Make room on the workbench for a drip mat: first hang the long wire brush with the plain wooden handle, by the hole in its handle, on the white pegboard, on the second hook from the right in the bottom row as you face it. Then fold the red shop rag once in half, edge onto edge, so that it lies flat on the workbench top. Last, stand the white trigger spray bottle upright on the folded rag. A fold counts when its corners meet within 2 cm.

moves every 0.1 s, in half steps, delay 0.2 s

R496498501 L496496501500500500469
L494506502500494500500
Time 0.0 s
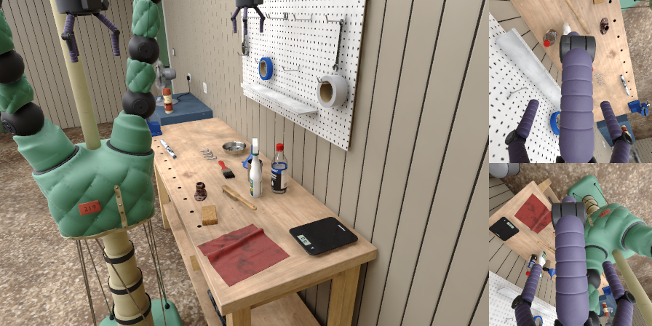C525 R407523441500600500408500462102e331487477 L498523580500600500408500462102e419483550

L494520500500486500500
L491540497500474500500
L490556495500464500500
L489566493500458500500
L489570493500454500500
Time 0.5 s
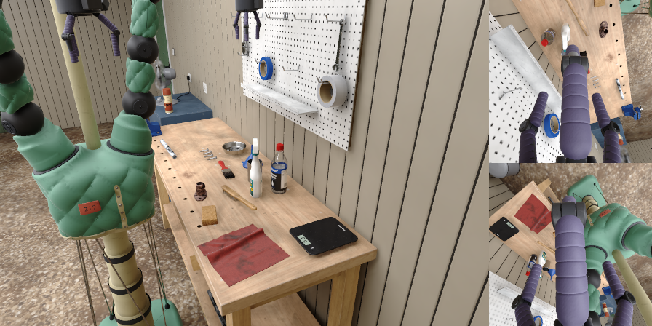C525 R408523441500600500408500462102e332487477 L498527579500600500412500453071e418483550

L489572493499454498500
L489572493499454498500
L489572493500454500500
L491570492500454500500
L491570492500454500500
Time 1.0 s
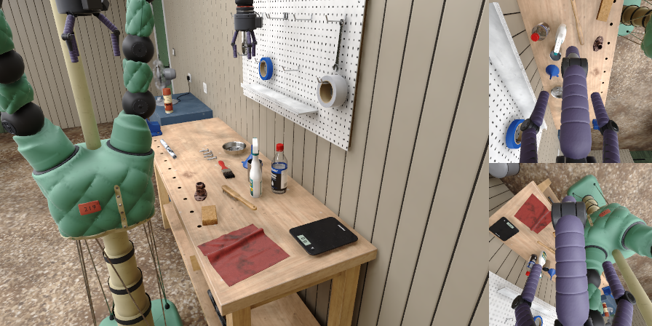C525 R407523441500600500408500462102e332487477 L496543578500600500433500426071e414482549

L489570493499454498500
L489572493500454500500
L489572493500454500500
L489570493500454500500
L489570493499454498500
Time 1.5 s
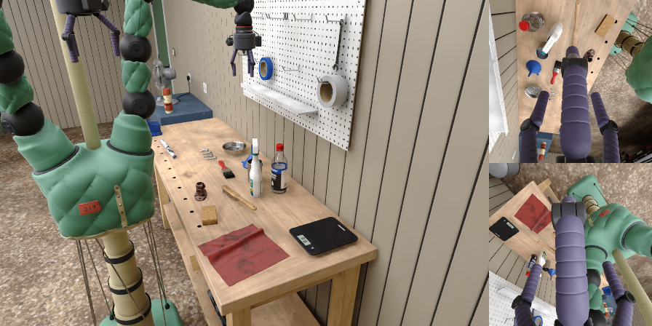C525 R407523441500600500408500462102e332487477 L495560576500600500462500407071e413482549

L489572493500454500500
L489572493500454500500
L489572493500454500500
L489570493500454500500
L489572493500454500500
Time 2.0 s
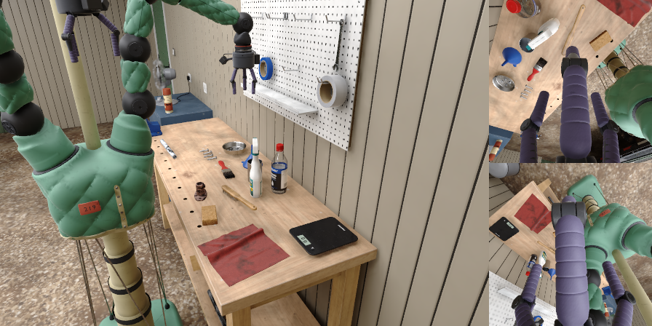C525 R407523441500600500408500462102e332487477 L494576574499600500496500400071e415483550

L489572493501454498500
L489572493501454498500
L489570491499454498500
L491570492500454500500
L491572492500454500500
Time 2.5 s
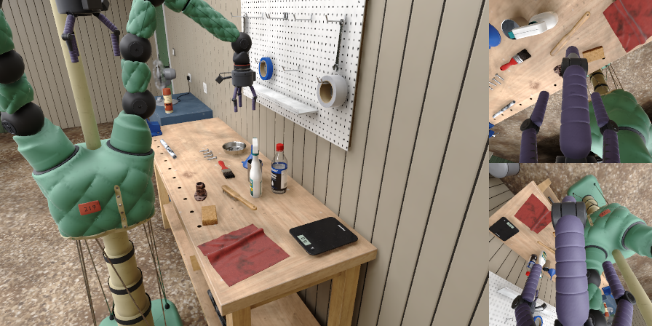C525 R408523441500600500408500462102e332487477 L492593572500600500531500405071e420485551

L491572492500454500500
L489572493500454500500
L489578493500454500500
R494496502 L489586493500454500500
L489600493499454498500
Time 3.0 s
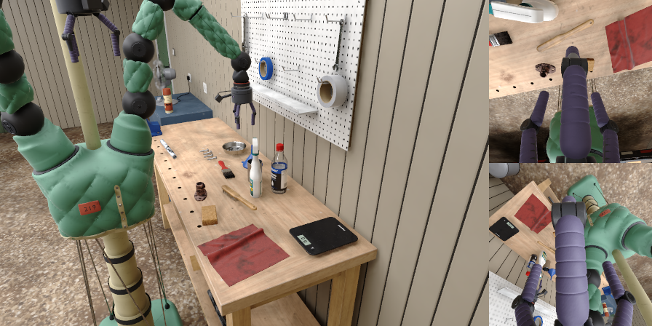C525 R408523441500600500408500462102e332487477 L491609570499600500562500421071e428488554

L489614493499456498500
L492624494499462498500
L492630494502468499500
L494632495502474499500
L493634498499480498500
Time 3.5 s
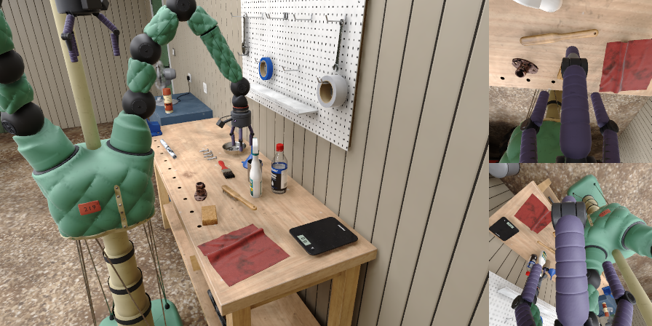C525 R407523441500600500408500462102e332487477 L490633568500600500584500445071e442497558

L496634499499488498500
L494632500499492498500
L496630501
L496628501
L496612501
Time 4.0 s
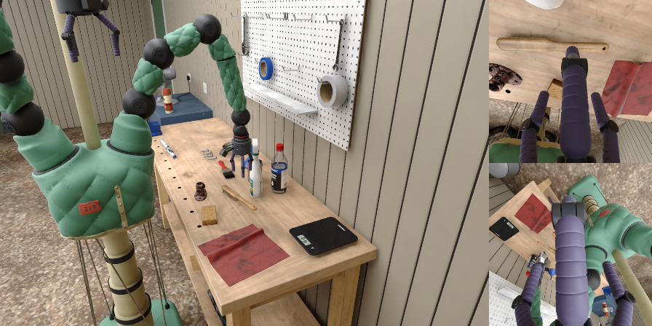C525 R407523441500600500408500462102e331487477 L489663567499600500590500456071e462516563

L496588501
L497554503
L499524502
hold
L498496501
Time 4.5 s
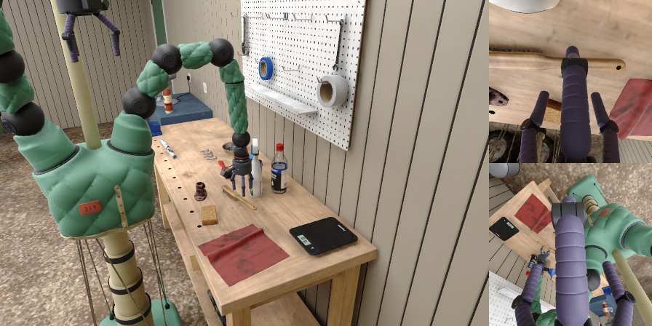C525 R408523441500600500408500462102e331487477 L489684567500600500590500457071e472536566

hold
L498496501500500500484
L498508499
L498526492
L495548489500498500500
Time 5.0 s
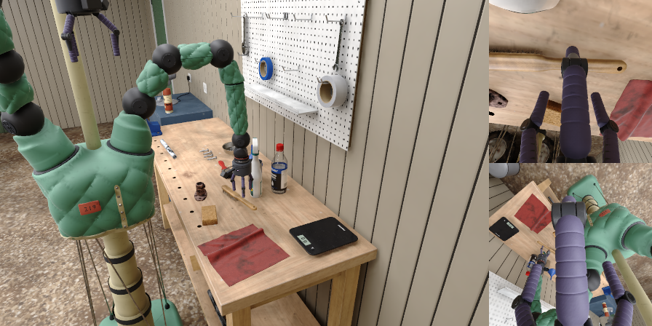C525 R407523441500600500408500462102e331487477 L489684567500600500590500457071e472538566

L497560489
L498560492
L496552495
L498536499
hold
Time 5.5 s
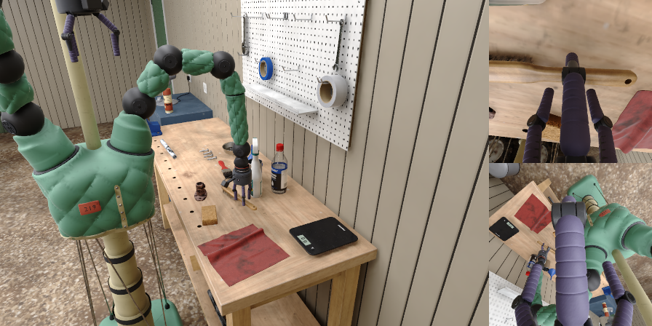C525 R407523441500600500408500462102e331487477 L489696565499600500590500457055e472547565

L498502501
hold
hold
hold
hold
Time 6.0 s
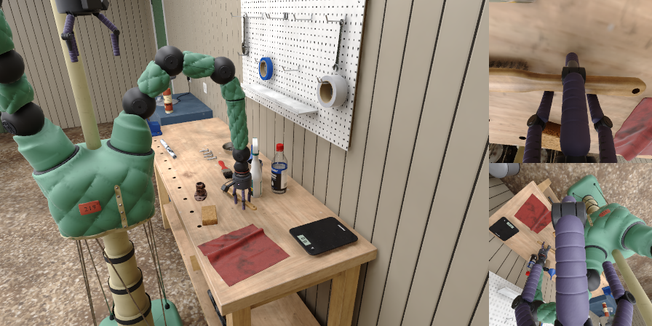C525 R407522441500600500408500462102e331487477 L489699565500600500590500457055e472552564

hold
L496494501
L494494502
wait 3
L498496501500500500460
L498496501500500500460
L498496501500500500460
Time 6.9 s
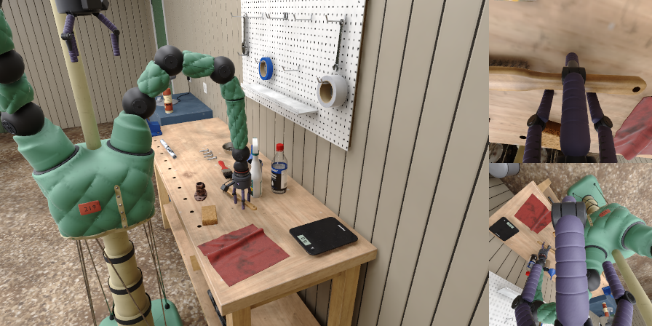C525 R407523441500600500408500462102e331487477 L488699565500600500590500457055e472552564

L498498501500500500460
L498498501500500500460
L496498501500500500469
hold
hold
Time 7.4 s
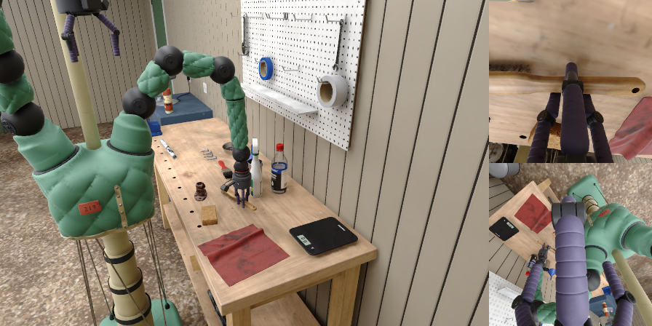C525 R407523441500600500408500462102e331487477 L489699565499600500590500457030e472552564

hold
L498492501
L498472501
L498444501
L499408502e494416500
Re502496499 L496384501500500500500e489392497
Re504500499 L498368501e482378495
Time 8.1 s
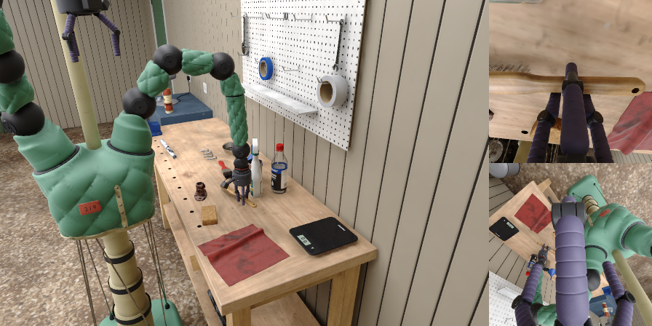C525 R408523441500600500408500462102e331487477 L489694565500600500590500457029e472548564

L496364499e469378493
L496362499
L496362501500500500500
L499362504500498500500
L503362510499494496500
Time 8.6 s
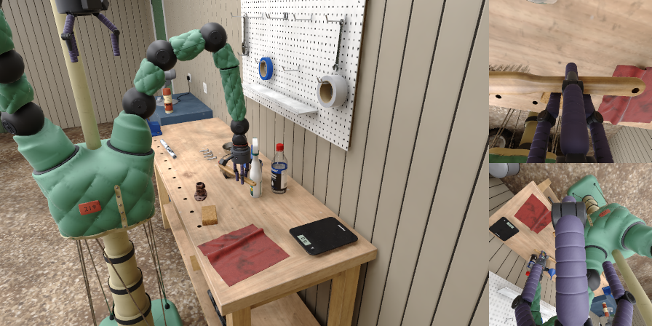C525 R407523441500600500408500462102e331487477 L489666565500600500591500458029e466523563

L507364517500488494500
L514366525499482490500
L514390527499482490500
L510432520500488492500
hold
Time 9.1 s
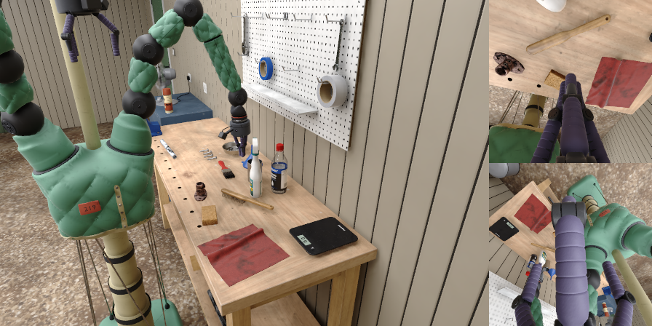C525 R407523441500600500408500462102e331487477 L490637568505600500593495465002e447501559

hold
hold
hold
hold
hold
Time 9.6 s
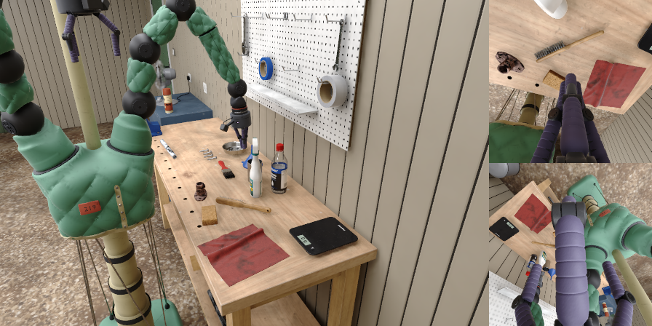C525 R408523441500600500408500462102e332487477 L492632570508600501594493468002e441497558

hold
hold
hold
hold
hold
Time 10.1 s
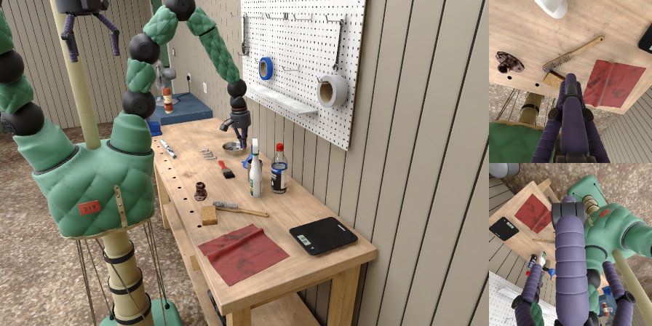C525 R407523441500600500408500462102e331487477 L492632570508600501594493468002e441497558

L499514490500492500540
L501536477499484502540
L504564459499474504540
L508582450497466505540
L508594445497462505540
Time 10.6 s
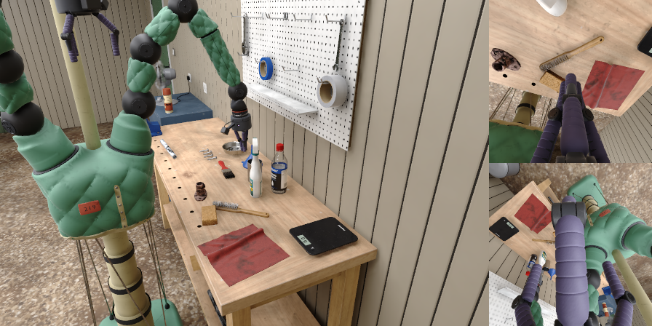C525 R407522441500600500408500462102e331487477 L492635567507600501596493474002e443498558

L508600445497462503540
L506606450499464502540
L504610457499466502525
L502614466499468502500
L502614472499472502500
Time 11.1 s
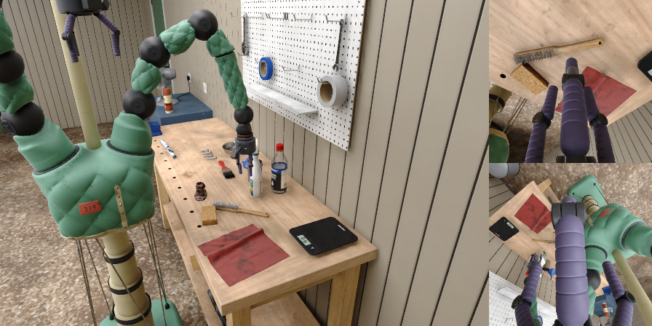C525 R408523441500600500408500462102e331487477 L494657556503600501600497500044e459512557

L500612481499478502500
L499606490498482501500
L497586497498486501500
L496564501
L498534501
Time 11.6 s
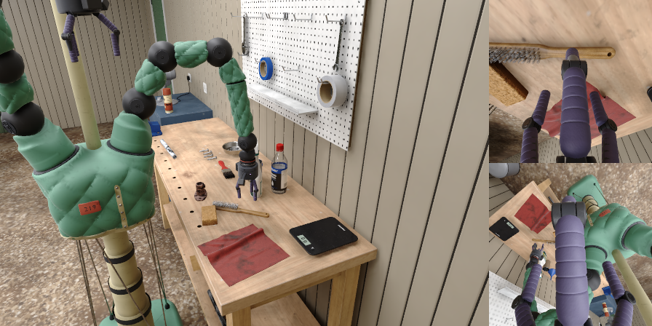C525 R408523441500600500408500462102e331487477 L495682551500600500598500518067e471535555

hold
hold
hold
hold
L499512502500500500488
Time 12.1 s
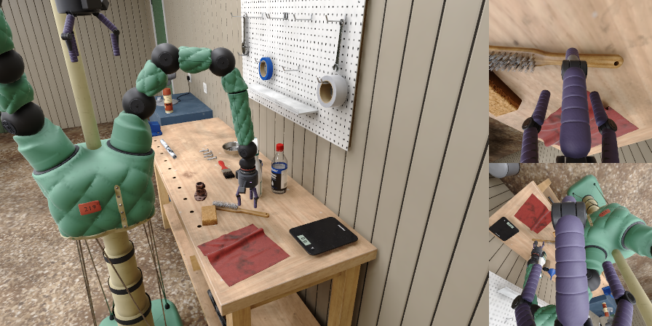C525 R407522441500600500408500462102e331487477 L495689551500600500598500521067e473543555

L499530502
L499550502500502500500
L499558502500504500500
L499552504
L499540502499504498500
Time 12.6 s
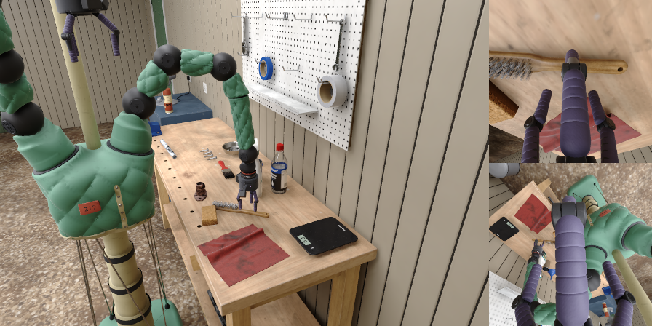C525 R407523441500600500408500462102e331487477 L495695551500600500598501520056e474548555

L497524503
L498508501
hold
L498496501
hold
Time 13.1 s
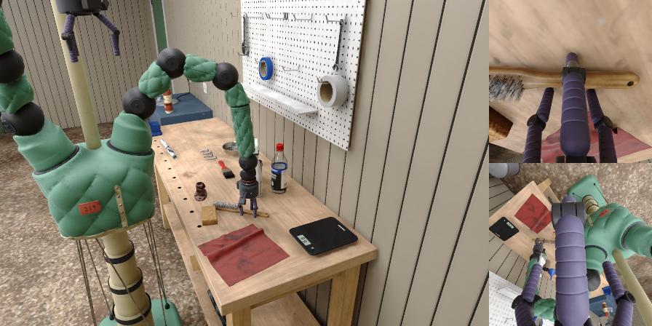C525 R407522441500600500408500462102e331487477 L496702551500600500598500518055e475556556

L498498501500500500460
L498496501500500500460
L496496501500500500460
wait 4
L498498501500500500460
L498498501500500500463
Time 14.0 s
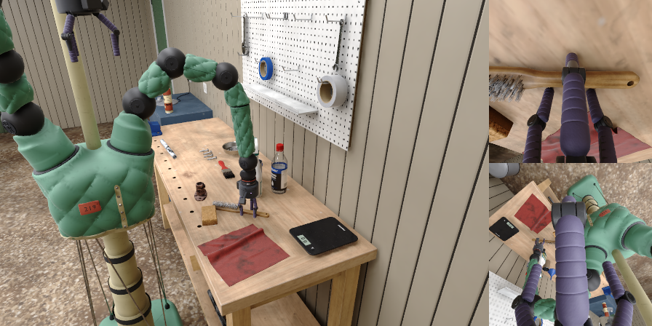C525 R407523441500600500408500462102e331487477 L496702551500600500598500518051e475556556

hold
hold
hold
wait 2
L498478501
L496458499
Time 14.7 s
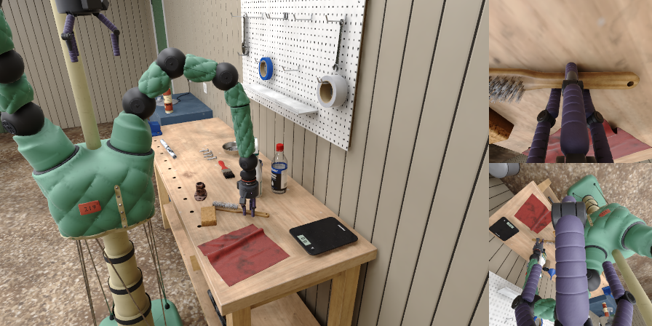C525 R407523441500600500408500462102e331487477 L496702551500600500598500518030e475556556

L498436501
L496426499
L496406501e494416502
L496388501e485402500
L498374501e475388499
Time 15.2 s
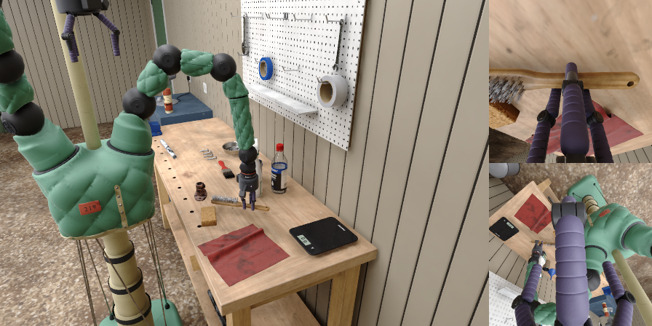C525 R407522441500600500408500462102e331487477 L496692551501600500598500518030e474548556

L498366501e461388497
L496364501e453388498
L497362503500500500500
L498364507501498498500
L503364516
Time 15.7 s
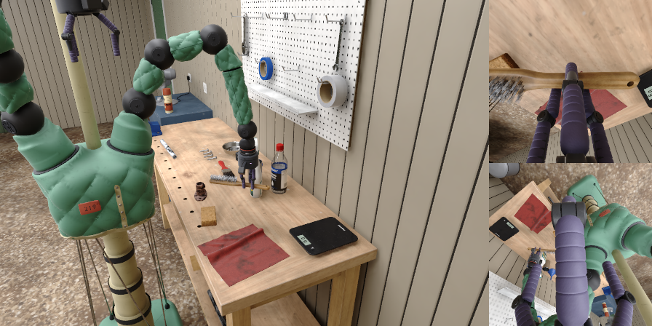C525 R407523441500600500408500462102e331487477 L496665551501600500598499518030e467524556

L504366528502496493500
L510368539503496491500
L512374553504494486500
L515378562505494484500
L518386574508492479500
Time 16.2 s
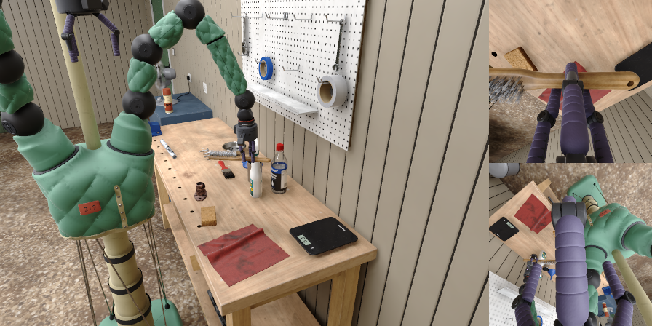C525 R407523441500600500408500462102e331487477 L497637556506600501598494520030e449503555

L521392583509490476500
L524398591509488474500
L525400595508488472500
L525402597510488470500
L525402597510488472500
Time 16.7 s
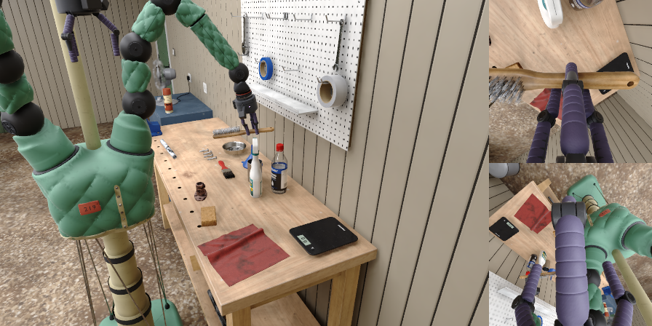C525 R407523441500600500408500462102e332487477 L502613572522597507594476526030e431492554

L523404595510488472500
L522408592509488474500
L517426576508490479500
L512442559507494483500
L505466536505496490500
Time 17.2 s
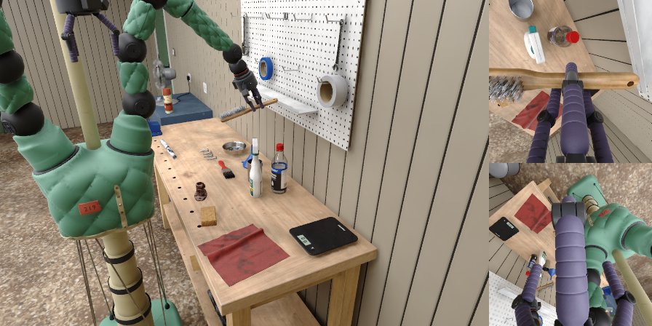C525 R407523441500600500408500462102e332487477 L508594592541590516584456532030e421487550

hold
hold
L496496501
hold
L497492503
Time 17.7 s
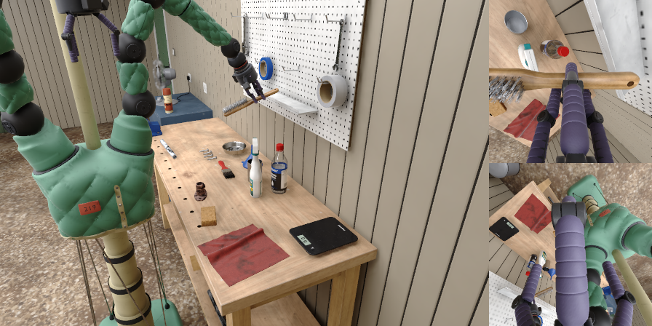C525 R407523441500600500408500462102e332487477 L510588598546586519580450533030e419487549

L495480512
L495462525
L493440540
L492424550
L494416554
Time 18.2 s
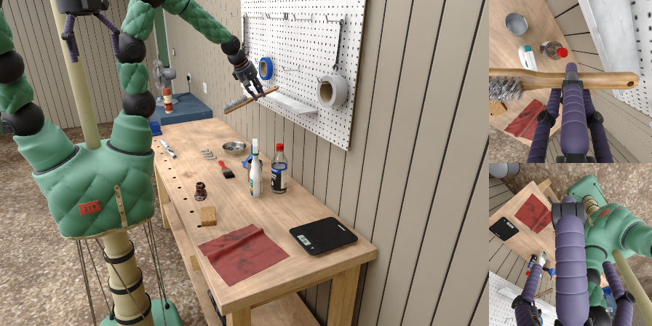C525 R407523441500600500408500462102e332487477 L510585600546586519580450533030e419486548

L495418552
L494434544
L495448533
L494470521
L495482510
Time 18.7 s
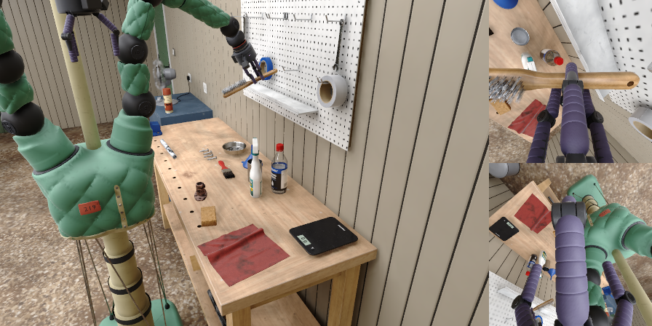C525 R407523441500600500408500462102e332487477 L510569611546587519580450533030e419485546

hold
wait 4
L494498502
hold
hold
hold
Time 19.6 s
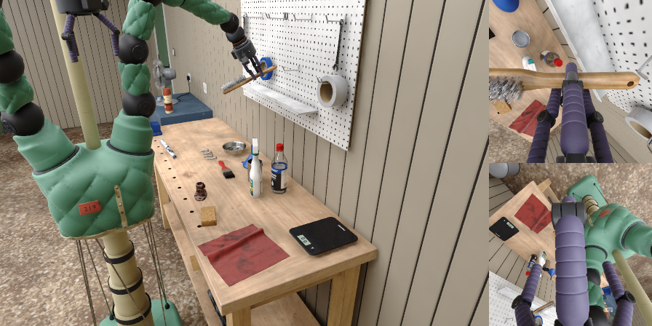C525 R407523441500600500408500462102e332487477 L509566612546586519580450533030e419485546

hold
L500494500
L504490499
L506488498
L506488498
L506490498
L508490498
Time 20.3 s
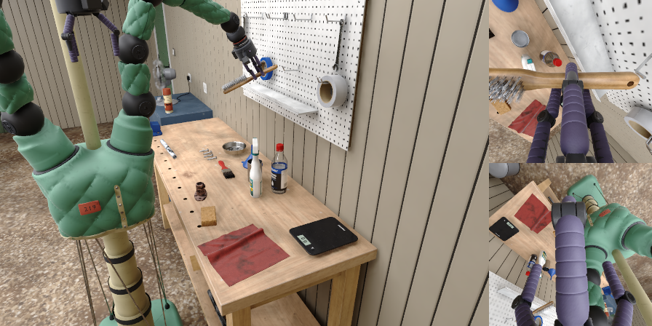C525 R407523441500600500408500462102e332487477 L510566612546586520580450533030e419485546

L510490497
L510490497
L510490497
L508490498
L508488498
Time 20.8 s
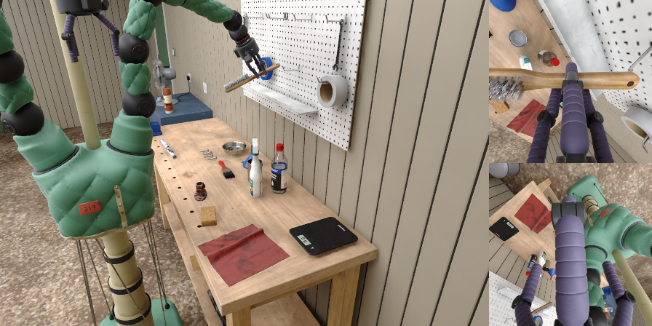C525 R407523441500600500408500462102e332487477 L513564611546587519580450533030e419485547

L508488498
L508490500
L508494500
L509500501
L505504503
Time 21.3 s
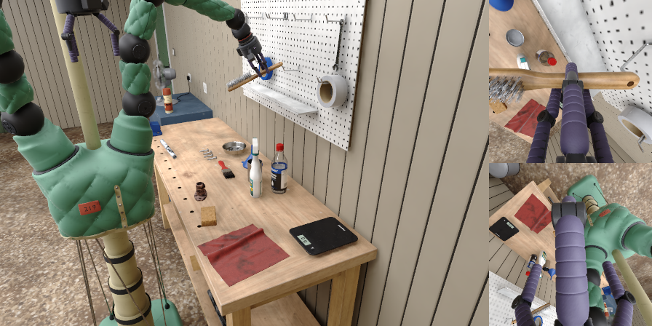C525 R407523441500600500408500462102e332487477 L515563610546587519580450533030e420485548

L503508503
L501508504
L503508503
L503508503
L504508505
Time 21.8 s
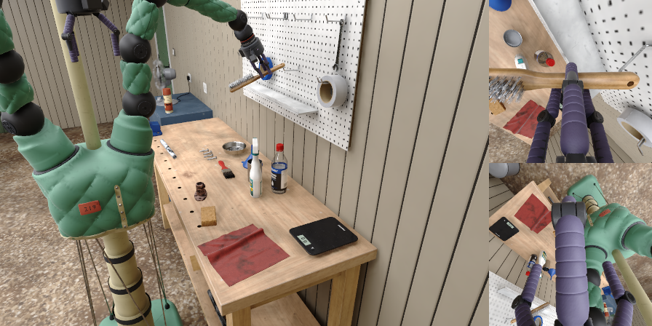C525 R407523441500600500408500462102e332487477 L518565610546587519580450533030e422486549

L502508506
L502508506
L501508504
L501506504
hold
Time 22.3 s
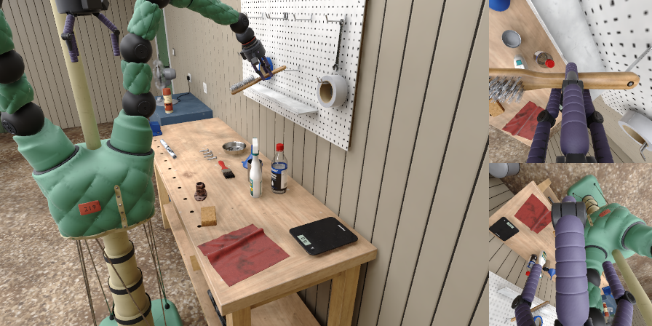C525 R407523441500600500408500462102e332487477 L519567611546587519580450533030e423487551

hold
hold
L498502501502500493500
L501508502506500486500
L505516503509502474500
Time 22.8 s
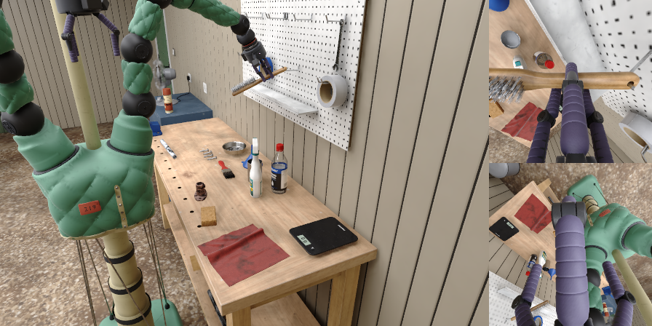C525 R407523441500600500408500462102e332487477 L520568611546586519580450533030e424487551

L507518504512502471500
L508518506513500469500
L509516508513500473500
L509514510513500475500
L509512510511500476500
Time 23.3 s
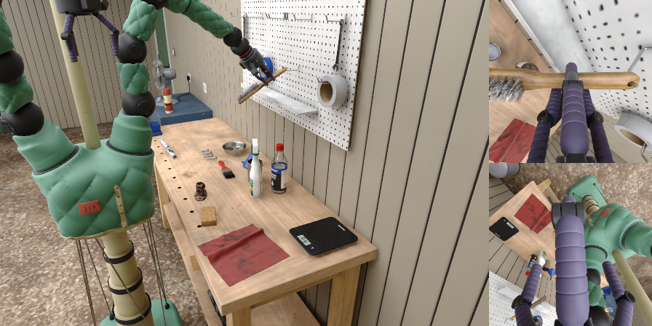C525 R407522441500600500408500462102e332487477 L522572612564573525567431528030e421487549

L509512510511500476500
L510512505509498474500e474576489
L511514503506496473500e474586491
L515514500499492471500e469590488
L515516495495488468500e470594490
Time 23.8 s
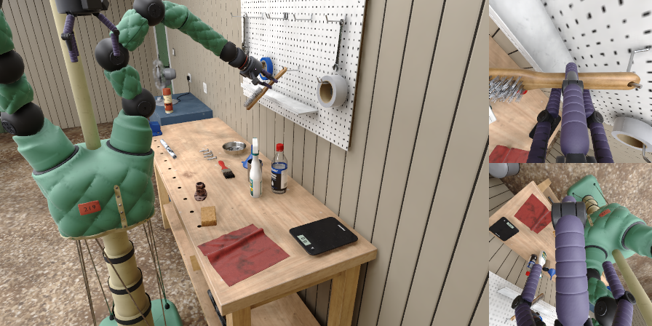C525 R407523441500600500408500462102e332487477 L525576613577556531552417522030e417499547

L516516491488486468500e472588492
L515514487482488470500e487564500
L514512485479488471500e497538503
L513510481477488472500e504516507
L515510481473486473500e511504509
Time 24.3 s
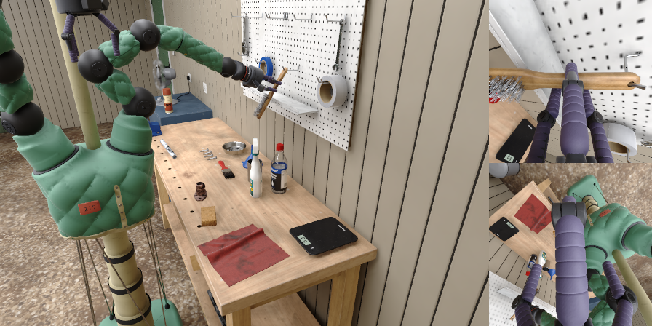C525 R407522441500600500408500462102e332487477 L529579611585539535528409531030e411519546

L513508479470486476500e514496510
R496498501e504506499 L511506480468488478500e513492509
L506502486e511494507
Re504506499 Le507496504
hold
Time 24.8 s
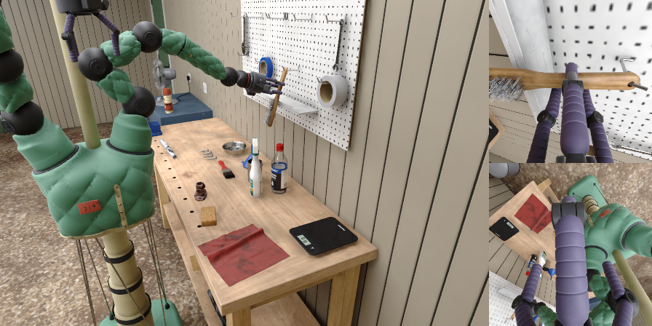C525 R407522441500600500408500462102e332487477 L533581607589529537506415552030e412520547

hold
hold
R500506506500498500460 L493500498500500500525e502494501
R503516511500498500460 L491500499e502490501
R505530517500496500460 L486498496e500488500
